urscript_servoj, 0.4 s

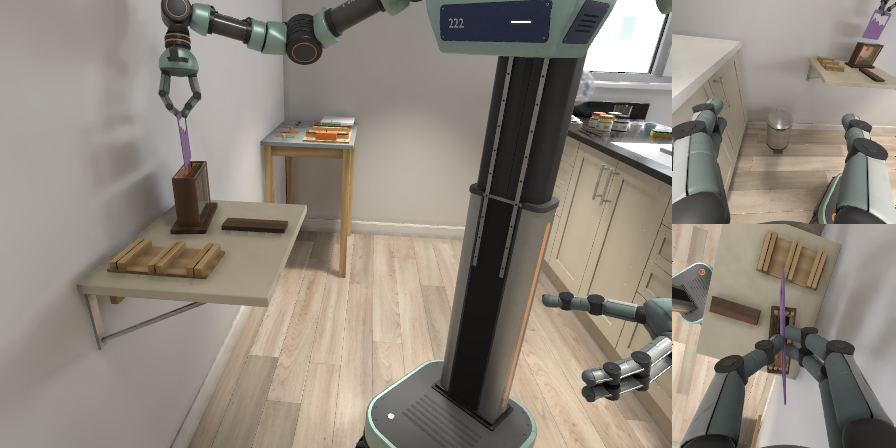R joints 32 53 63 62 -99 7, 522 -567 301, 17 26 -95, 90 -43 4, 0, tips 0 -7 145, 12 8 146, -12 6 147. L joints -17 42 72 137 -60 -23, 427 362 147, 62 -74 -26, -75 -65 5, 126, tips 0 75 145, 12 -74 147, -12 -74 147. Torso joints 921. Base. Camera 920 483 469, -60 -69 -40, -76 65 3
servoj([0.5566, 0.9193, 1.0967, 1.0858, -1.7341, 0.1195]) # right
rq_move(255) # right
set_thumb([0.000, -0.007, 0.145]) # right
set_index([0.012, 0.008, 0.146]) # right
set_middle([-0.012, 0.006, 0.147]) # right
servoj([-0.2936, 0.7261, 1.2506, 2.3872, -1.0508, -0.4087]) # left
rq_move(0) # left
set_thumb([0.000, 0.075, 0.145]) # left
set_index([0.012, -0.074, 0.147]) # left
set_middle([-0.012, -0.074, 0.147]) # left
set_torso([0.921])
set_base([0.000, 0.000, 0.0000])

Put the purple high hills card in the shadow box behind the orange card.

servoj([0.5077, 0.9786, 1.0531, 1.1354, -1.6424, 0.2188]) # right
set_thumb([0.000, 0.003, 0.140]) # right
set_index([0.012, 0.001, 0.143]) # right
set_middle([-0.012, -0.004, 0.142]) # right
servoj([-0.2910, 0.7247, 1.2484, 2.3846, -1.0512, -0.4070]) # left
